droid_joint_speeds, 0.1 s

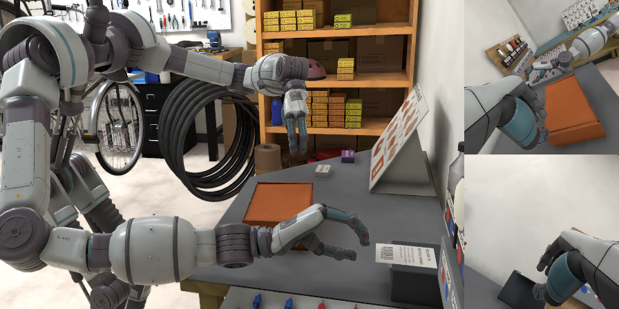R joints 49 41 -36 89 -85 -17 131, 894 -277 92, 86 19 -47, 46 9 88, 26, tips 21 35 153, 30 81 154, 6 82 154. L joints 81 49 -57 111 82 -57 -14, 681 77 177, 7 -16 -99, -41 90 -17, 20, tips 21 -38 153, 30 -78 155, 6 -78 154. Torso joints 459. Base. Camera 993 -1142 591, -36 87 -32, 93 37 -6

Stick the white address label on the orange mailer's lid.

[0.01, 0.00, -0.01, 0.00, -0.02, -0.01, 0.03, 0.78, 0.000, 0.000, 0.000, 0.000, 0.000, 0.000, 0.000, 0.000, 0.000, 0.00, 0.00, 0.00, 0.03, -0.02, 0.00, 0.03, 0.83, 0.000, 0.000, 0.000, 0.000, 0.000, 0.000, 0.000, 0.000, 0.000, 0.000, 0.000, 0.000, 0.00]
